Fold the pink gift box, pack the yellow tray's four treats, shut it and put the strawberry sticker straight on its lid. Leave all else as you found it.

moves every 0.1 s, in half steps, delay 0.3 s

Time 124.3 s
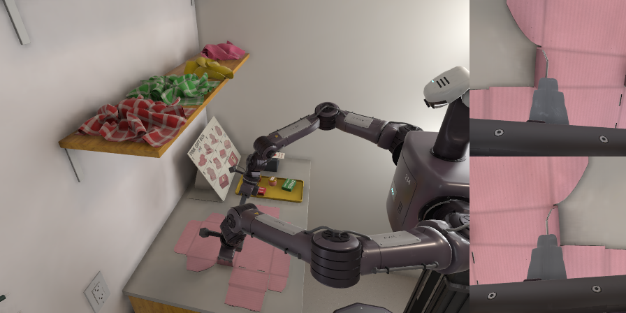C532 R495707477467591476524533591000e587620515 L481707421483591538524466591000e544619344

R505496497 L507496498
L506496500
hold
hold
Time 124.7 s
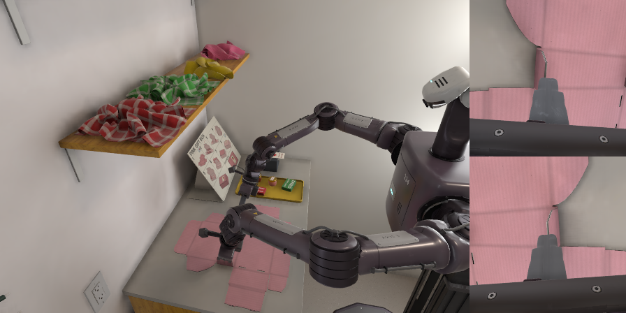C532 R494707477467591476524533591000e587620515 L480707422483591538524466591000e544619344

hold
R535496488 L537496502499510504500
R569494476501500498500 L567496507498526508500
R586496461502498494500e525494525 L566500524496554513500
R589506447503496490500e511492510 L552508542494582519500
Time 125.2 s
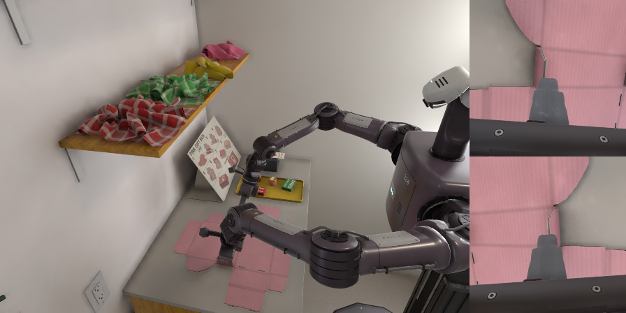C532 R494707477467591476524533591000e587620515 L481707422483591538524466591000e544619344

R583516439506494487500e496492494 L538516550493594521500
R579522433507492484500 L531518552494594523500
R576522428506492481500 L530516550494594523500e498484577
R579520427506494483500 L533518547494592523500e500492578
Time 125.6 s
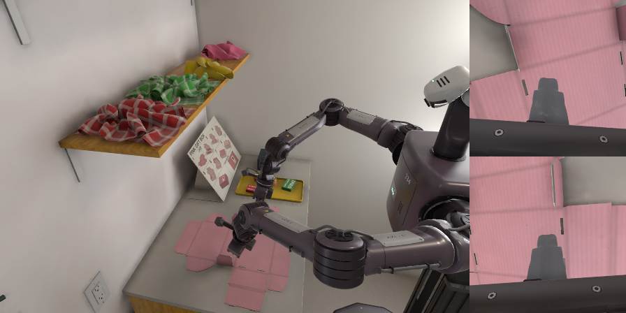C532 R512707469471593477523531592000e594618521 L494707427490591541561474575000e544616343

R580518429507494484500 L532526544494590523500e501516576
R580520429507492484500 L529542539494580519500e502534577
R575530432507492484500 L517552525496550511500e504544560
R565540441505494485500 L508556509498520506500e500552532
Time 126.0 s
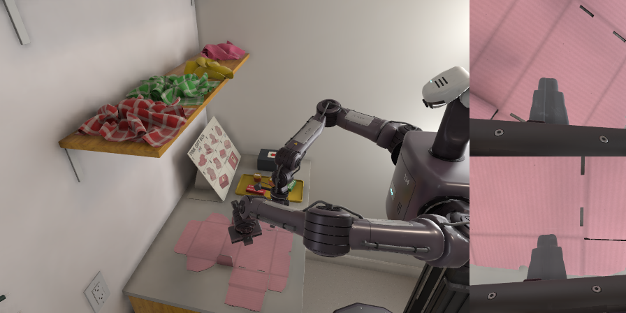C532 R527712456482596480522524595000e589618517 L499711438502592539597488523000e543613358

R542550461503496490500 L503542499
R521552482502498494500 L503524497502500501500
R509538492 L501514498
R503522499 L501516496
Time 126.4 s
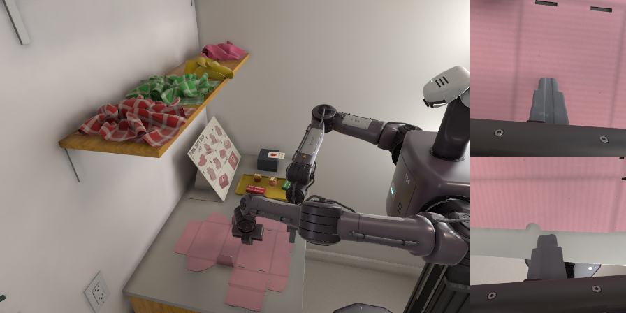C532 R545719440497599485519515597000e582621508 L504723445509594533597500474000e543622370

R492510504 L501524496
R483508507 L502534494
R476508509 L504534493
R470508509 L509536492
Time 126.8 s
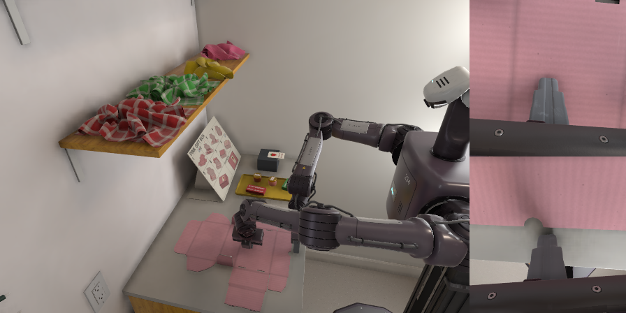C532 R548727437499599486519514597000e580626505 L504726445509594534597500474000e543625370

R474498508
R483486507e501484503
R499484502 L506536494
R509494499 L504536493
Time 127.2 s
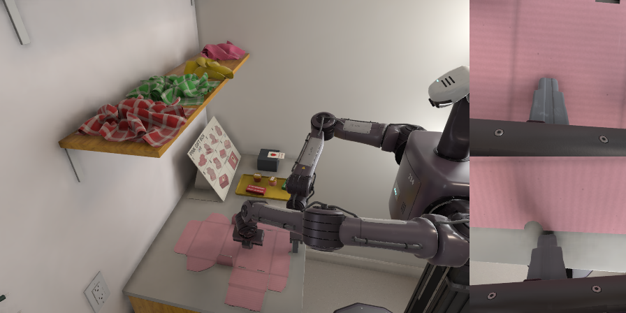C532 R546727437500599486518514597000e580627504 L504726445507593535597502474000e543626370

R511508497
R507514498
R500510500
hold
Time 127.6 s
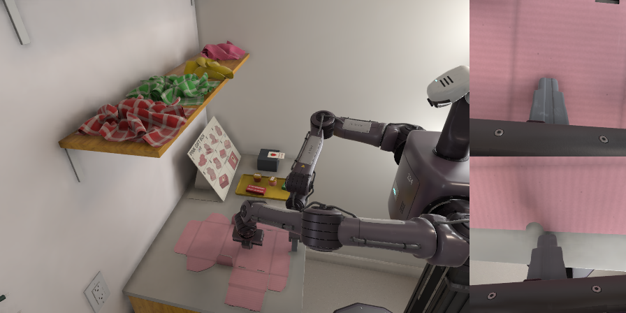C532 R546726438499599486519514597000e580625505 L504726445508593535597501474000e543626370

hold
R489506503
R482506505
R475508507 L506536494
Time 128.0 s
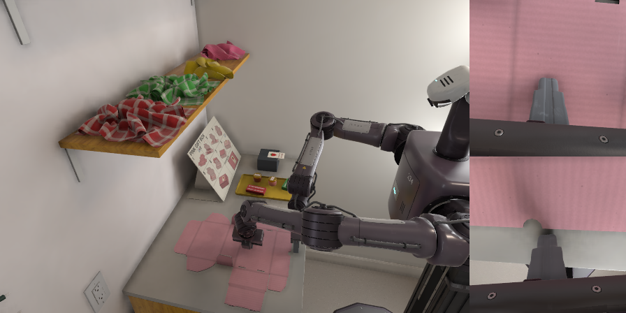C532 R548727437499599486519514597000e580626505 L504726445508593535597501474000e543626370

R475510507501500504500 L509536492
R477506505503502511500e503512505 L511536493
R482502505506502521500e508514513 L513536492
R482496505509502537500e511506518
